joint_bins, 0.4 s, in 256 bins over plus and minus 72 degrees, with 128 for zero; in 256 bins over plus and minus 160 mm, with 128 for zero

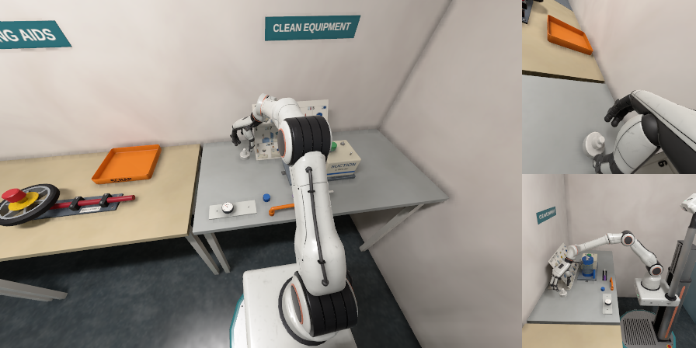R joints -2 40 71 21 53 -77, 796 132 86, 0 0 -100, 71 71 0, 74, tips 21 19 177, 34 114 178, 9 114 178, -14 58 94, -30 55 85. Torso joints 465. Base. Camera 21 146 691, 67 -9 -74, -14 -99 0

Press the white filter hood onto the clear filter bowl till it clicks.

128 129 130 130 126 127 139 128 128 128 128 128 128 128 128 128 128 128 128 128 128 128 128 128 128 128
